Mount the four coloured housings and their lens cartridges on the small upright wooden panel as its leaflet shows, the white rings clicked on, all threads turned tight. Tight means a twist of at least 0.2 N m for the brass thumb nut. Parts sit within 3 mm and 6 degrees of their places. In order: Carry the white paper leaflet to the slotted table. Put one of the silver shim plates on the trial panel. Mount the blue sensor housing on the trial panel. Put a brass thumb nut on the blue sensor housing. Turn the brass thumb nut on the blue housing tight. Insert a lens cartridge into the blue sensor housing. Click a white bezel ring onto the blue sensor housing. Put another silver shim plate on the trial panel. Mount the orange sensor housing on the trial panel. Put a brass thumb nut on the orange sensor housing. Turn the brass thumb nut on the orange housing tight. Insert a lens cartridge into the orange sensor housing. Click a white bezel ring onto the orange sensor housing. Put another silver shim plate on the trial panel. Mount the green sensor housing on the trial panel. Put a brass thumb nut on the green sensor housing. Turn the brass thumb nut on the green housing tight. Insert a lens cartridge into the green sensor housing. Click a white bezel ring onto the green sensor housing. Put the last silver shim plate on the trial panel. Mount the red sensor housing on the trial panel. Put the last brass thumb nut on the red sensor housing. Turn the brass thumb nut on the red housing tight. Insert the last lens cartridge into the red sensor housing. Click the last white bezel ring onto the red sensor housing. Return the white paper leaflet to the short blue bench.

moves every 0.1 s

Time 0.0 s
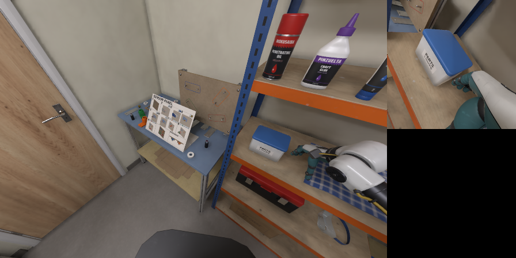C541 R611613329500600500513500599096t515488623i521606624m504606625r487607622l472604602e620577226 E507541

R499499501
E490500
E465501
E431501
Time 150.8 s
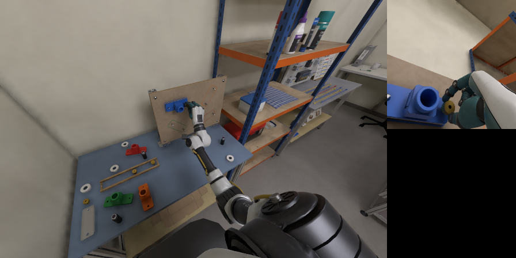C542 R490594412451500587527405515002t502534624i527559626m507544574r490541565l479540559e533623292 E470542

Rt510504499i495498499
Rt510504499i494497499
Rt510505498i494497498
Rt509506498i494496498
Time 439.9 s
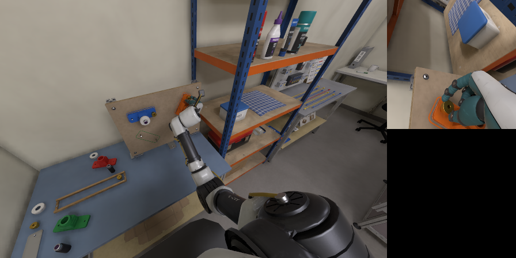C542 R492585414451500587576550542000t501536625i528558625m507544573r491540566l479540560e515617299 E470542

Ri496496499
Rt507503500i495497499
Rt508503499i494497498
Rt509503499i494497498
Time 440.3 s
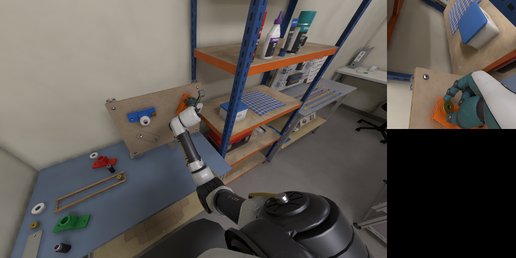C542 R492585414451500587576550542005t505532625i524562626m507544573r491540566l479540560e515617298 E470542

Rt510504499i494496498
Rt510505498i495495498
Rt509506498i496494498
Ri497494498
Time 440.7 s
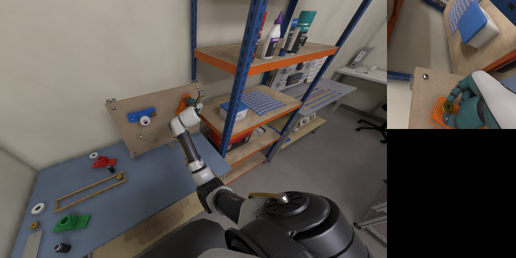C542 R492585414451501587576550542010t513529625i517564626m507544573r491540566l479540560e515617298 E470542

Rt503499500i498502500
Rt502496500i499505500
Rt500496500i500505500
Rt495498500i505502500
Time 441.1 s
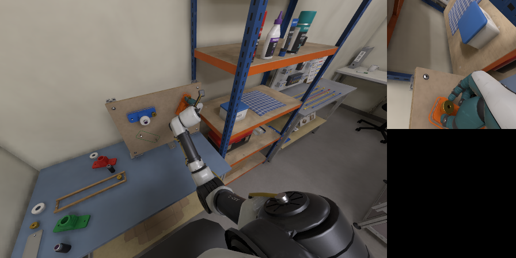C542 R492585414451500587576550542016t514525625i516568625m507544573r491540566l479540560e515617299 E470542

R499499499t489502500i511498500
Rt486506500i514494500
Rt489508500i510492500
Rt496508499i504493499
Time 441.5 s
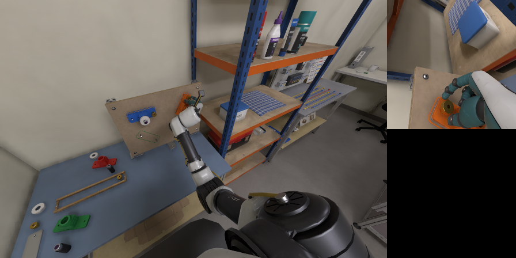C542 R492585414451500587576550542007t499531625i531562626m507544573r491540566l479540560e515617298 E470542

Rt503508500i498492499
Rt506508499i495492498
Rt506504500i495494499
Rt506503500i496495499
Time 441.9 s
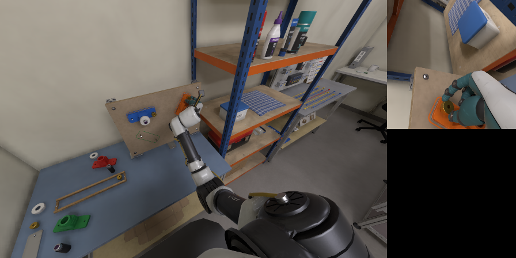C542 R492585414451500587576550542001t501535625i528559626m507544573r491540566l479540560e515617298 E470542

hold
Rt506503500i497495498
Rt506504500i496496498
Rt507504499
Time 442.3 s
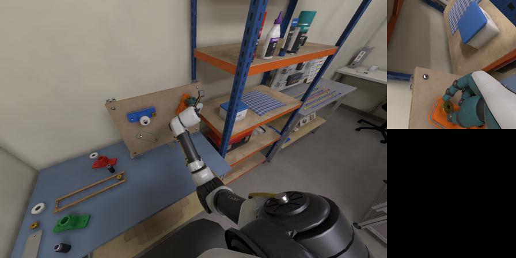C542 R492585414451500587576550542004t503534625i526561626m507544573r491540566l479540560e515617298 E470542

Ri496495498
Rt507504499i497495498
hold
Rt503505499
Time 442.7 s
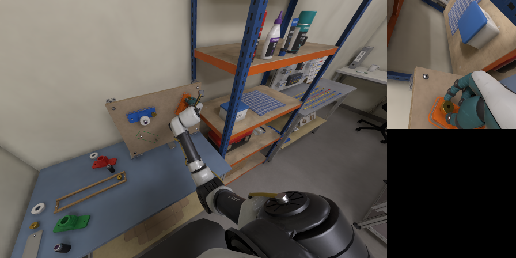C542 R492585414451500587576550542006t506532625i524562626m507544573r491540566l479540560e515617298 E470542

Rt501502500i500498499
Rt498497500i502502500
Rt498496500i502504500
Rt501495500i499504500
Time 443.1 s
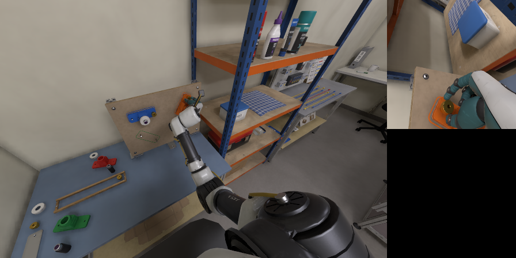C542 R492585414451500587576550542011t504529625i526565626m507544573r491540566l479540560e515617298 E470542

Rt505495500i495504500
Rt509496500i492503500
Rt509498500i492502500
Rt499501500i501500500
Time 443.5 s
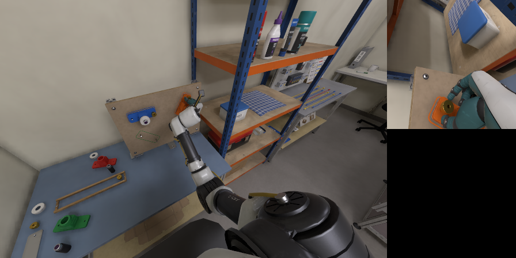C542 R492585414451500587576550542017t514525625i517569626m507544573r491540566l479540560e515617298 E470542

Rt502500500i498500500m499500501l500499500
Rt502500499i497500500
Rt503509499i496497500
Rt501507500i498495500
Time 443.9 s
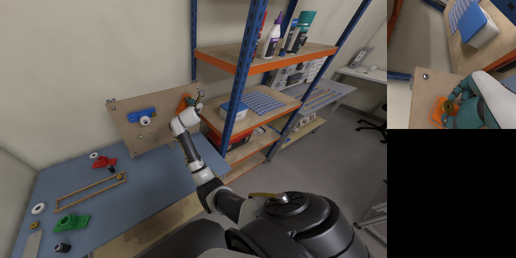C542 R492585414451500587576550542012t514529625i515567626m506544574r491540566l479539560e515617298 E470542

Ri500494500
Rt501499500i501493500
Rt501507498i501493498m500500499r499500499
Rt502514496i502488496m500500497r499500497l500500497
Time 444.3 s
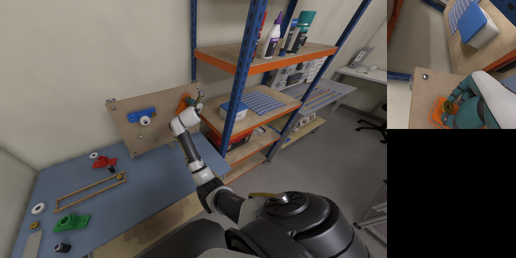C542 R492585414451500587576550542010t515529625i515564626m506544574r490540566l479539560e515617299 E470542

Rt502520494i502485494r500500497l501500497
Rm500500497r500500497
Rm500500497r500500497l501501498
Rm500500497r500500497l500500498
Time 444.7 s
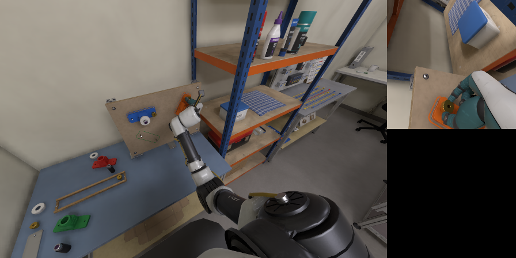C542 R492585414451500587576550543009t514530625i515564625m506544570r490540562l479540556e515617299 E470542

Rt502517495m500500497r500500497l500500498
Rm500500497r500500497l500500498
hold
Rm500500497r500501498l500501498
hold
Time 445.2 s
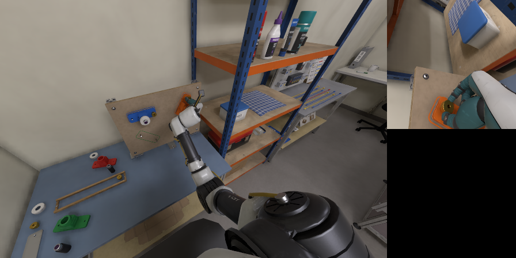C542 R492585414451500587576550543009t514530625i515564625m506544566r490540559l479540553e515617298 E470542

Rm500500497r500501498l500501498
hold
hold
Rm500501499r499502499l500501499
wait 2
Rt501510497i502490497m500499501r500499501l500499501
Rt500497500i500503500m500499502r501499502l500499502
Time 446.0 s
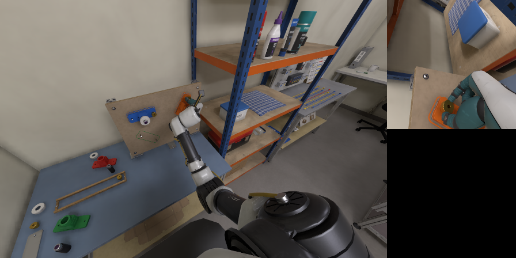C542 R492585414451500587576550543010t514530625i515564625m506545563r490542556l478542551e515617299 E470542

Rt498495500i501505500m500499503r500499503
Rt494497500i506503500m500500503r500499503l501500502
Rt488502500i511499500m500500503
Rt486506500i513494500r500500502l501499502
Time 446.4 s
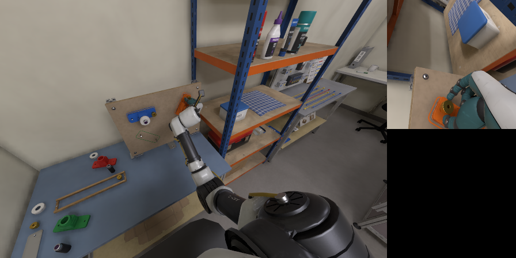C542 R492585414451500587576550542014t508526625i522567625m506544566r490540560l478541553e515617298 E470542

Rt490508500i509492500m500500502
Rt500510500i502491499
Rt509514499i495487497r500500501l500500501
Rt513516498i492485495m500500501
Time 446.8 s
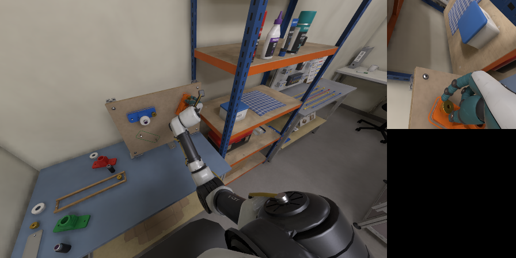C542 R492585414451500587576550542000t501536625i529558625m506544568r490541561l478540555e515617298 E470542

Rt514509499i493488496
Rt514509499
Rt514510498i494488495r500500501
Rt513512497
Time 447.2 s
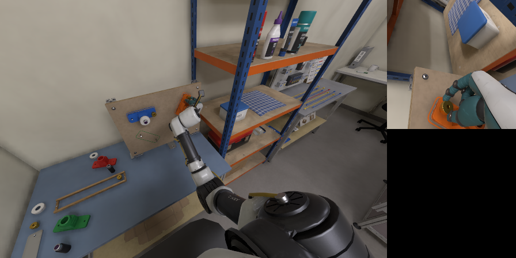C542 R492585414451501587576550542003t504534625i526560626m506544569r490541562l478540556e515617298 E470542

Rt513513496i494487494
Rt513514495
Rt513515495i495485494
Rt512516494m500500501
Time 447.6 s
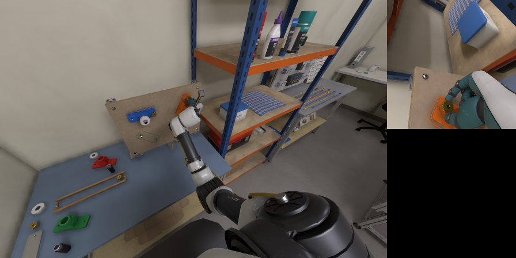C542 R492585414451501587576550542007t509531625i520563626m506544569r490541562l478540556e515617298 E470542

Rt511517494i498484494l500500501
Rt504499500i498501500
Rt502496500i499504500
Rt501496500i500505500
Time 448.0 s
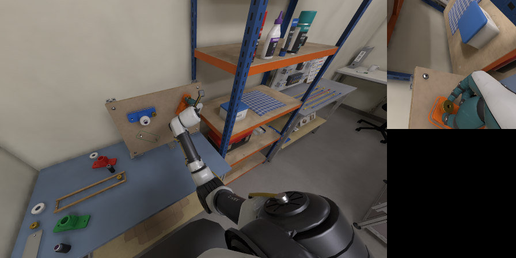C542 R492585414451500587576550542012t513528625i515566626m506544570r490541563l478540556e515617298 E470542

Rt497497500i503502500
Rt491501500i509499500
Rt487505500i513495500
Rt488508500i512493500
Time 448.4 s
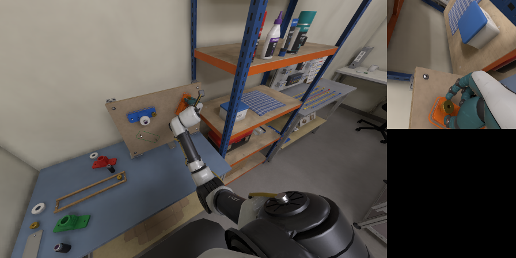C542 R492585414451500587576550542014t508527625i522567626m506544570r490541563l478540556e515617299 E470542

Rt495509500i505492499
Rt505512499i497489497
Rt512515498i492485495
Rt515510499
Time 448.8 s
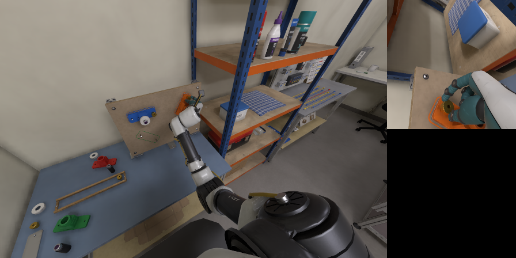C542 R492585414451500587576550542000t502536625i528558625m506544570r490541563l478540556e515617298 E470542

Ri494488496
Rt513510498
Rt513512497i494488495
Rt513513496i493487494
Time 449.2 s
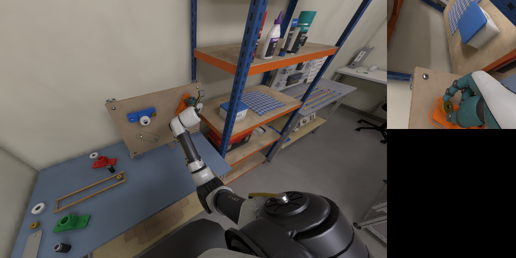C542 R492585414451500587576550542003t505534625i527560626m506544570r490541563l478540556e515617298 E470542

Rt513514495
Rt513515495i495486494
Rt512517494i496485494
hold
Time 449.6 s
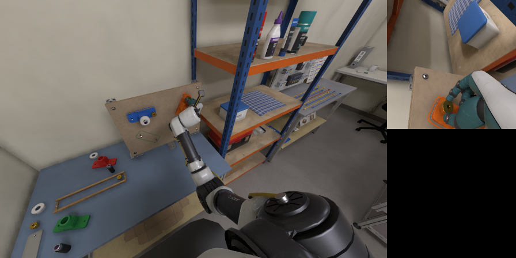C542 R492585414451501587576550542008t511530625i518563625m506544570r490541563l478540556e515617298 E470542

Rt503500500i497501500
Rt501498500i499503500
Rt501496500i500505500
Rt499497500i502503500
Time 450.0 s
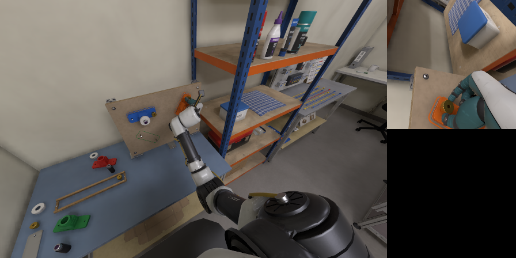C542 R492585414451500587576550542013t514528625i515567625m506544570r490541563l478540556e515617298 E470542

Rt493499500i507501500
Rt488503500i512496500
Rt487507500i513493500
Rt492508499i508492499
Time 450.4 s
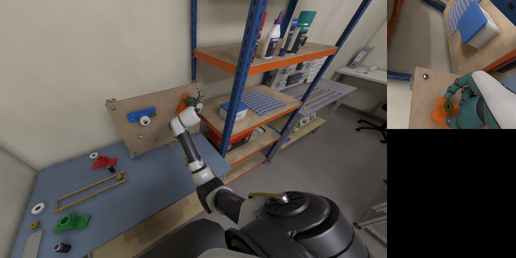C542 R492585414451500587576550542011t502529625i527564626m506544570r490541563l478540556e515617298 E470542

Rt501511499i500490498
Rt510514498i494486496
Rt513515498i492485495
Rt514509499i493488496
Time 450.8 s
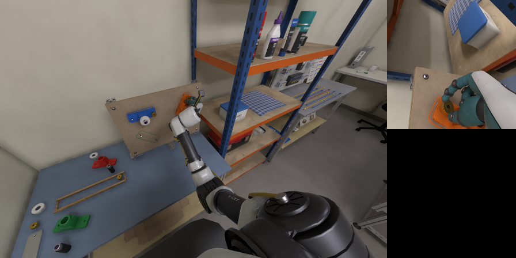C542 R492585414451500587576550542000t502536625i528558625m506544570r490541563l478540556e515617298 E470542

Ri494489496
Rt514510498i494488495
Rt513512497i494488495
Rt514513496i494487494
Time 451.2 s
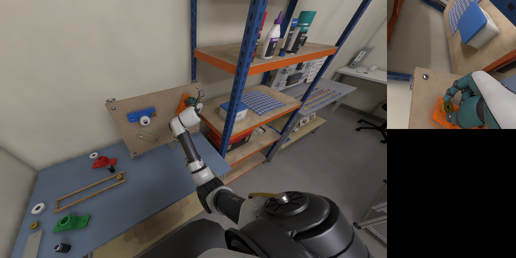C542 R492585414451500587576550542004t505533625i525560626m506544570r490541563l478540556e515617298 E470542

Rt514515495i495486494
Ri496485494
Rt512517494i497485494
hold
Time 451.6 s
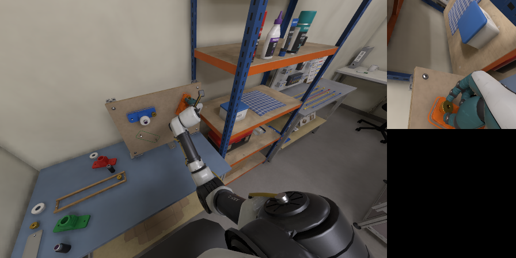C542 R492585414451501587576550542008t511530625i518563625m506544570r490541563l478540556e515617298 E470542

Rt503499500i497502500
Rt501496500i498505500
Rt501496500i500505500
Rt496498500i504502500
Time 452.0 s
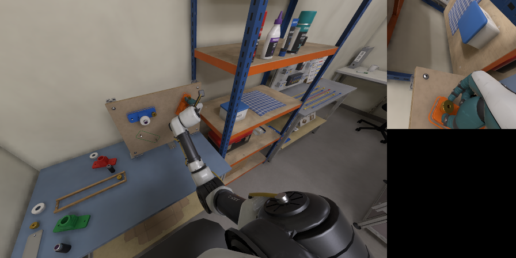C542 R492585414451500587576550543014t513527625i516567625m506544570r490541563l478540556e515617298 E470542

Rt490502500i510498500
Rt486506500i513494500
Rt489507500i511493500
Rt497509499i503492499
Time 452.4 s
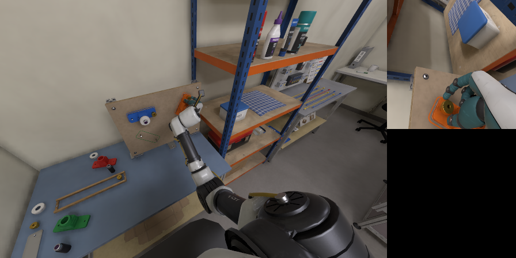C542 R492585414451500587576550542008t499530625i529563626m506544570r490541563l478540556e515617298 E470542

Rt507513499i495488497
Rt513516498i492485495
Rt515509499i494488496
hold
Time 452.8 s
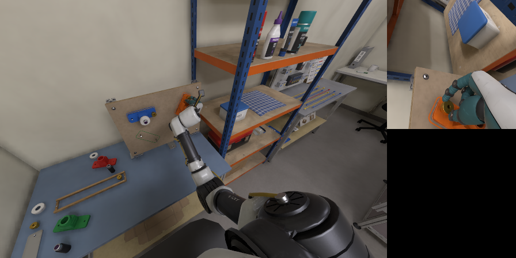C542 R492585414451500587576550542000t502537625i527559625m506544570r490541563l478540556e515617299 E470542

Rt514509498i494488495
Rt514511497
Ri493487494
Rt514513496
